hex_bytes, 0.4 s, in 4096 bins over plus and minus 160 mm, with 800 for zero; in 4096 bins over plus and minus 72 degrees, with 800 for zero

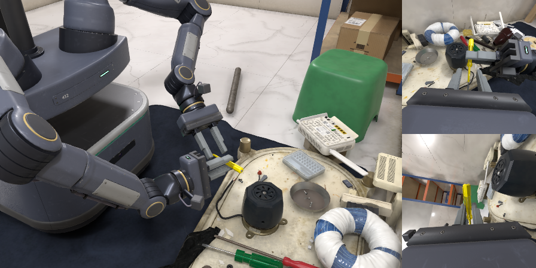R 67 566 669, 84 0 54, 14 97 -22, 13. L 38 565 715, 44 58 -69, -84 0 -54, 35. Camera 790, 0 58 81, 100 0 0

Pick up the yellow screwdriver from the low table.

8008008007FF8007E0FF08CE7FD5DF800800800AF7
